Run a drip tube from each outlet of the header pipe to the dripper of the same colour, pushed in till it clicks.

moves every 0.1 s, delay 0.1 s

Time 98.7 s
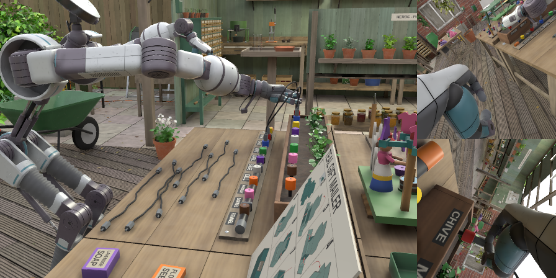C517 R592586664580520443559499581000t524551632i528566636m509556578e462535594 L490567796501600500407501538009t524463633i526420635m509446593e366553837

R500501500t504516489i504483487m500499504
R501500500t501498498i500500496m500498509
R499500501t501487500i499512499m500500508
R493499505t500486502i498514500m500500505
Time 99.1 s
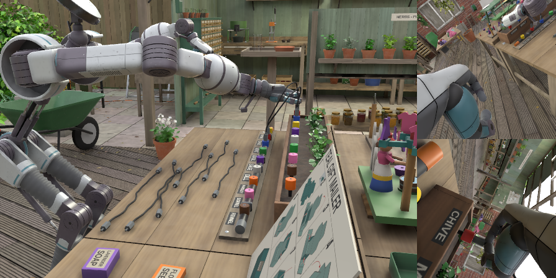C517 R592585664579521443558500581000t524547631i527570634m509554586e462533593 L491568796500600500407500538009t524463633i526420635m509446593e366553837

R485498511t501487502i499512501m500500503
R471494519t500496501i499504501m500500506e498489497
R457491524e498483498
R447489527e497481497
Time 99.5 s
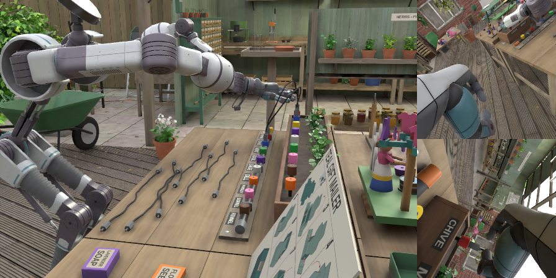C517 R580583671580520443558500581011t524536633i526580636m509554592e461529592 L491568796500600500407500538009t524463633i526420635m509446593e366552837

R442489525500501500500t500501500i500499500e497484496
R439490518501502501500e496484493
R439490508502503503500e495484490
R444491496506508508500e494486486 Le500498500
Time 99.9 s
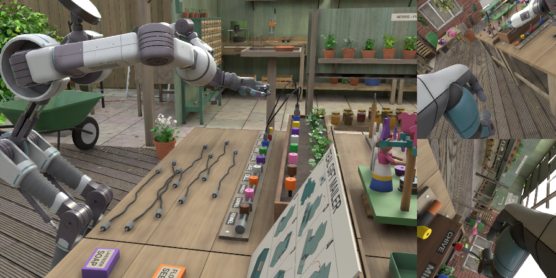C517 R558579678579521443559500581010t524537633i526580636m509555593e460523590 L491568797500600500407500538009t524463633i526420635m509446593e366553837

R450493487511513513500e495492484
R458494481515516515500e494496482 Le500499500
R464494478516517516500e494499480 Le501499500
R468496476517518516500e494503477
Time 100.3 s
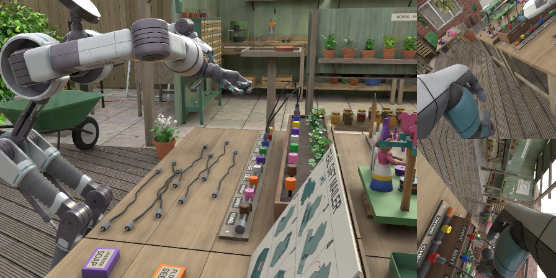C517 R537577671563545436572499570010t524537633i526579636m509555593e457519582 L490568796500600500407500538009t524463633i526420635m509446593e365552837

R471496475519518515500e493508476
R474497474520518513500e491509472
R476498473521518512500
R476500473521518511500
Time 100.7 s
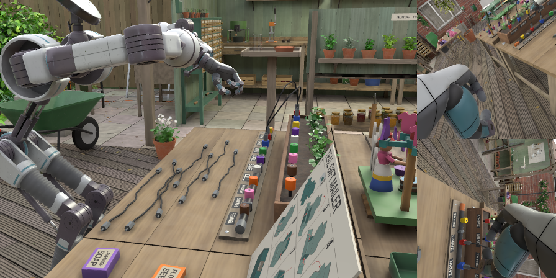C517 R524577661535572440587499550010t524537633i526579636m509555593e454522571 L490568796500600500407500538009t524463633i526420635m509446593e365552837

R476503472522518510500
R476507472523518508500e482522462
R477510472523518507500e479523461
R477514473523517505500
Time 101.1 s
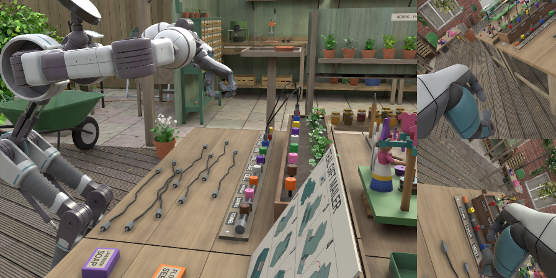C517 R513579650511592462596499526010t524537633i526579636m509555593e448530555 L491568796500600500407500538009t524463633i526420635m509446593e365552837

R476519473523517504500
R477525474523517502500
R478530475523516501500e463537459
R479538477522515500500e460539462
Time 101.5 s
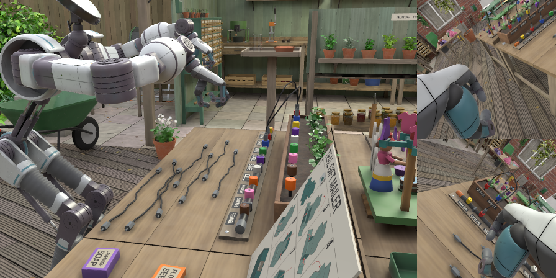C517 R502590639501600498600499499010t524537633i526579636m509555593e432548532 L491568796500600500407500538009t524463633i526420635m509446593e365552837

R481542480520514498500e459541467
R485545485514510498500e466536477
R489541489508506499500e475529486
R493531494e485518492
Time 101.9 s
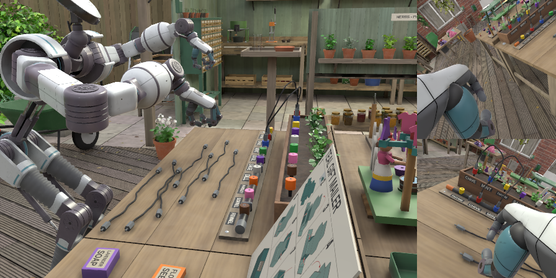C517 R496606633504598518599500484010t524537633i526579636m509555593e420560522 L490568796500600500407500538009t524463633i526420635m509446593e365552837

R496520497
R499509499
hold
hold
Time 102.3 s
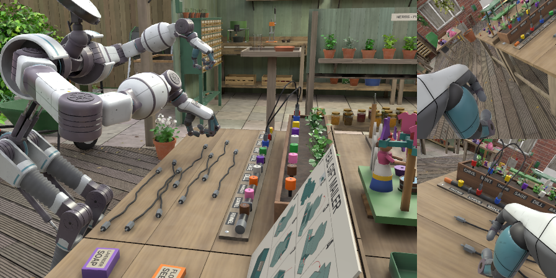C517 R495613632504598520598500483010t524537633i526579636m509555593e416566520 L491568796500600500407500538009t524463633i526420635m509446593e365552837

R501504504500501500500t500498500i500502500
R503510510t500497500
R504518516501502500500
R505524518501504500500t500499500
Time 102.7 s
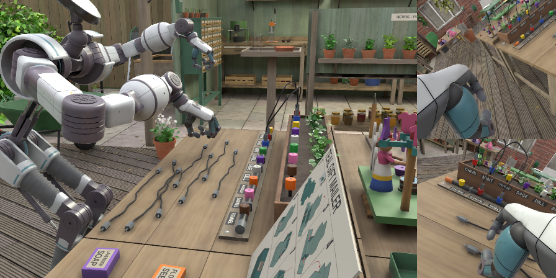C517 R495617635504598520598500481013t524535633i526581636m509555593e419569523 L490568796500600500407500538009t524463633i526420635m509446593e365552837

R504525515e511514513
R502521510e506510508
R501515504e501508504
R500510501e499506501
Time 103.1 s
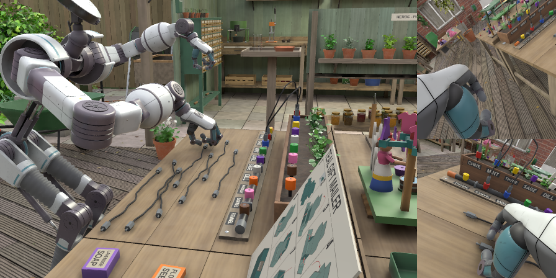C517 R497626640504598521598500478013t524535633i526581636m509555593e421574528 L491568796500600500407500538009t524463633i526420635m509446593e365552837

R500505500501501500500e499502500
hold
hold
Rt500502500i500498500
Rt500505500i500495500
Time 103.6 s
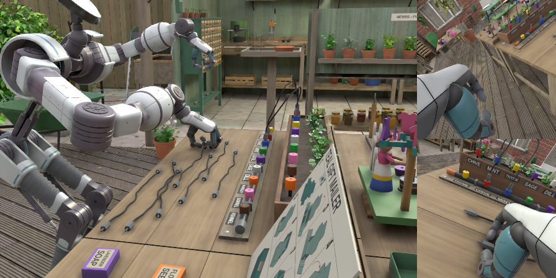C517 R497627640505598521597500477013t524535633i526581636m509555593e421575528 L491568796500600500407500538009t524463633i526420635m509446593e365552837

hold
Ri501495500
Ri501495500
Rt500501500i501495500
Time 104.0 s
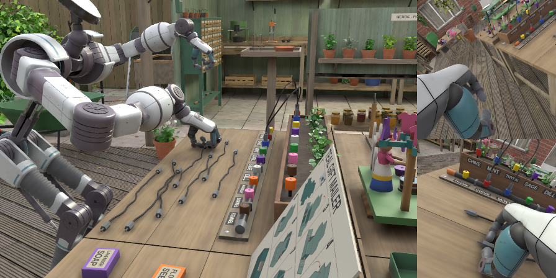C517 R497627640505598521597500477004t524540633i527575636m509555593e421575528 L491568796500600500407500538009t524463633i526420635m509446593e365552837

Rt500502500i500495500
Rt500499500i500499500
Rt500501499i500498498m500500499
Rt501503498i501497497m500499496
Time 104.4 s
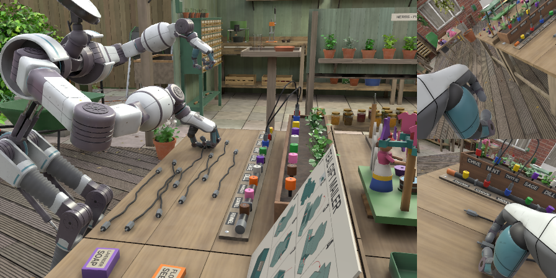C517 R497627640505598521597500477004t524540633i527572636m509555593e421575528 L490568796500600500407500538009t524463633i526420635m509446593e365552837

Ri501497498
Rt500504499i500497499m500500496
Rm500500496
Rm500500496
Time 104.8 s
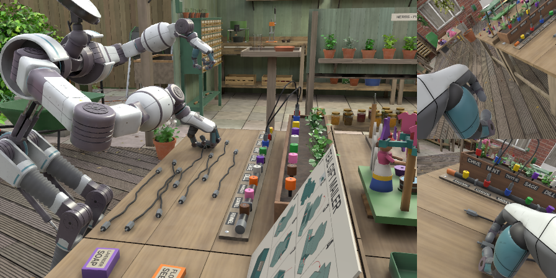C517 R497627640505598521597500477002t524541633i527571635m509554587e421575528 L491568796500600500407500538009t524463633i526420635m509446593e365552837

Rm500500496
Ri501496499m500500497
Rm500501500
R500499500t501504499m500500503
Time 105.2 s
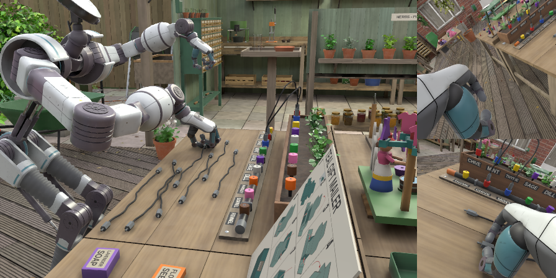C517 R497627640505598521597500477002t524541633i527571635m509554584e421575528 L491568796500600500407500538009t524463633i526420635m509446593e365552837

R500497500m500500504
R500494500m500500503
R500490500t500504499i500496499m500500502
R500486500t500505498i500496498
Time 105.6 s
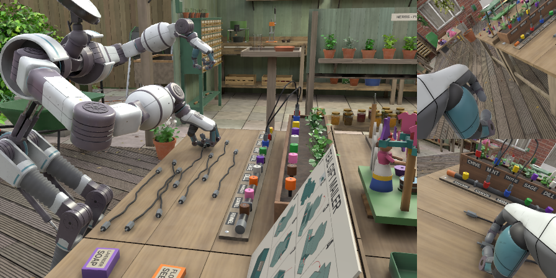C517 R497624640505598521597500477000t524542633i527570636m509554588e421574527 L491568796500600500407500538009t524463633i526420635m509446593e365552837

R500484500
R500484500t501506497i501494497
R500488500
R500493500t501507497i501493496m500500499
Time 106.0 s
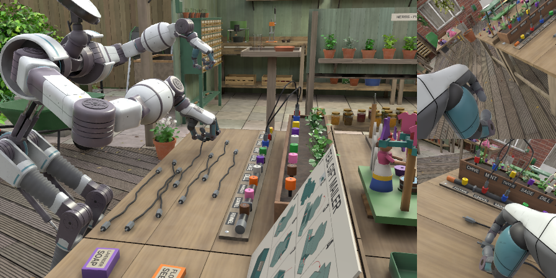C517 R497619640505598521597500477000t524543633i527570636m509554588e422572527 L490568796500600500407500538009t524463633i526420635m509446593e365552837

R500497500
Rt501508497i502492496
hold
Rt501509496i502491495
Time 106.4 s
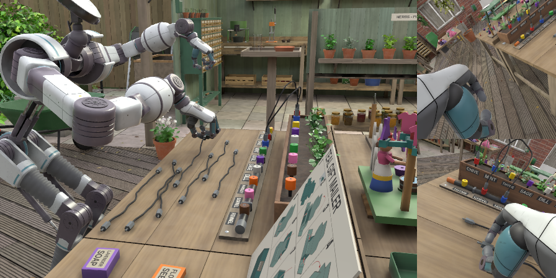C517 R497617640505598521597500477000t525543633i528570636m509554587e422571527 L491568796500600500407500538009t524463633i526420635m509446593e365552837

Rt501509496i502490495m500500498
Rt501510496m500500497
R500496502499499500500t501511495i501489494m500500497
R501490504498499500500i501488494m500500497e507490502
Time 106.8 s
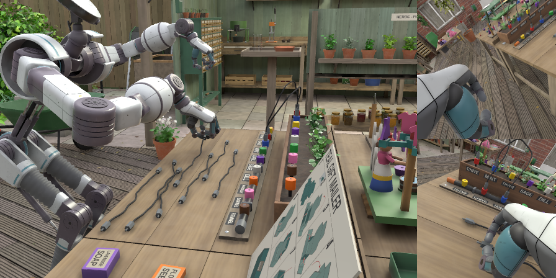C517 R497617640505598521598500478000t525543633i528570636m509554585e423571528 L491568796500600500407500538009t524463633i526420635m509446593e365552837

R503479509495497501500i501488493m500501497e517482510
R506467516491494502500t501512495i502487493m500501497e528473520
R510462525486492503500t501513494i502487492e539466532
R513464531483491503500i503486492e544462542
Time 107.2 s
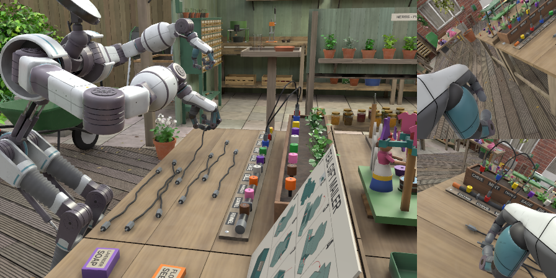C517 R498607645502599512599500484000t524543633i527570636m509555581e429564532 L490568796500600500407500538009t524463633i526420635m509446593e365552837

R516470536481489502500t502514493i503486491m500500499e544463549
R518476538480488502500i503485491e541465554
R519483539480488501500t502515493e537467557
R520489539480488499500i503484490m500500499e532470559
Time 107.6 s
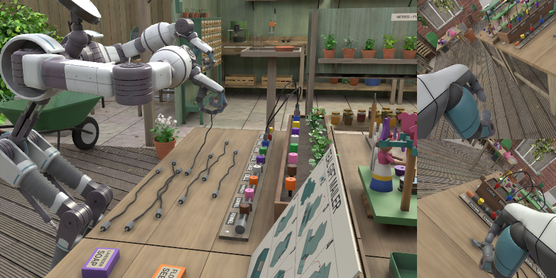C517 R504595659500599484600500500000t524543633i527570636m509555580e447549552 L491568796500600500407500538009t524463633i526420635m509446593e365552837

R520494538479488498500t502516492e527474558
R520496538479488497500i502483489e522476557
R521499536480488496500t502517491i499483489m500500501e518480557
R524501533480488495500m500500502e513480552
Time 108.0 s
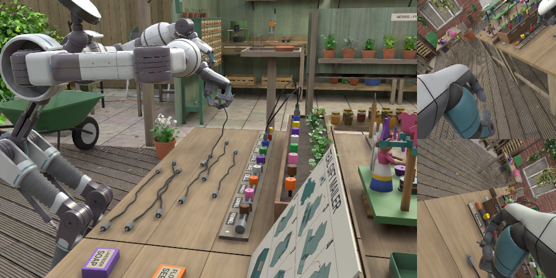C517 R513592674508589455598500518000t524544633i530570636m509555579e458537577 L491568796500600500407500538009t524463633i526420635m509446593e365552837

R527503528480487495500i503482488
R531503523480487494500t504518490m500500502
R534505514481487492500t504519490i504481487e505498533
R537506505482487491500i504480487e504513519
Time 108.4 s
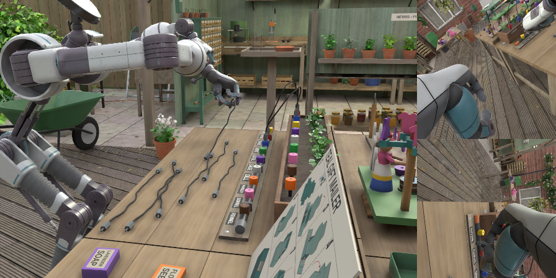C517 R525593685524571434594500535000t524543633i527570637m509555582e462530599 L490568797500600500407500538009t524463633i526420635m509446593e365552837

R538508495482487491500e503527505
R538509487483487490500t504520489i504479486e501536492
R538511480484487490500e499538483
R538513475484488489500e498525481
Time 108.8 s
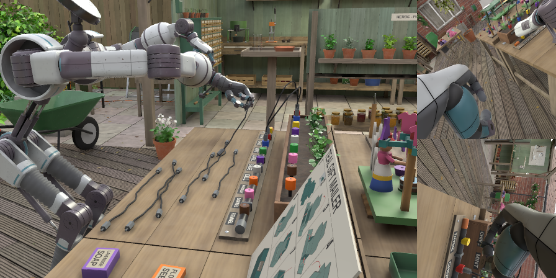C517 R545595682548545424585500553000t524543633i527570637m509555582e463543602 L491568796500600500407500538009t524463633i526420635m509446593e365552837

R538514473485489489500t504522488i505478485m500500499e498510484
R537516474487489490500e498504486
R533517477491491493500e498506488
R526520481495495496500t504523487i505477484e498510492
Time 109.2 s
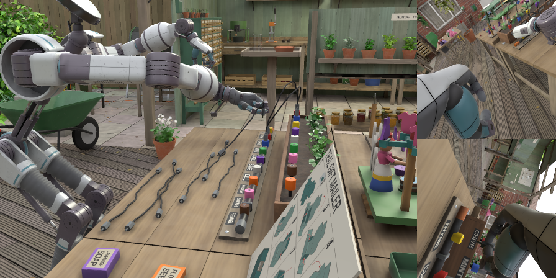C517 R561600672563522425577499564000t524543633i527570637m509555581e463546598 L491568796500600500407500538009t524463633i526420635m509446593e365552837

R517519487499497498500e499511495
R509515492t505524486i506476483m500500499
R504508497i505476482
R501504498500500500500t504521488i505478485m500501497
